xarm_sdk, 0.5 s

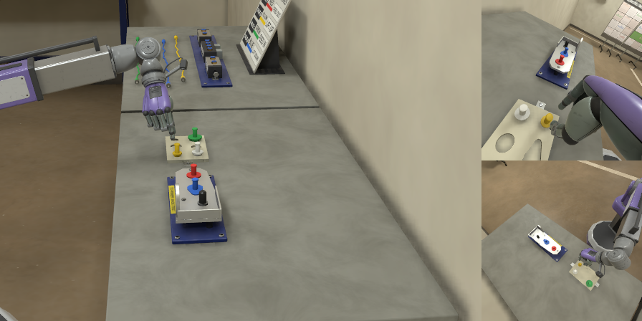R 698 262 77, 24 9 -97, 32 -95 -1, 9, tips 15 27 122, 15 68 123, 6 36 87, -9 31 78, -18 32 70. Base. Camera 1394 -1436 797, -26 88 -40, 96 29 2
arm.set_servo_cartesian([698.0, 261.9, 76.8, -179.7, -15.0, 18.6])
arm.set_gripper_position(86)
arm.move_thumb(14.9, 27.5, 122.1)
arm.move_index(15.2, 67.5, 122.9)
arm.move_middle(5.9, 36.1, 86.9)
arm.move_ring(-9.1, 31.5, 78.4)
arm.move_little(-18.4, 32.3, 70.1)
base.move(0.0, 0.0, 0.0)

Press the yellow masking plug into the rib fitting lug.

arm.set_servo_cartesian([706.0, 264.1, 47.5, -180.4, -14.9, 19.3])
arm.set_gripper_position(80)
arm.move_thumb(14.8, 27.6, 122.1)
arm.move_index(15.2, 67.2, 123.0)
arm.move_middle(5.8, 36.2, 87.1)
arm.move_ring(-9.1, 31.3, 77.8)
arm.move_little(-18.1, 32.5, 70.6)
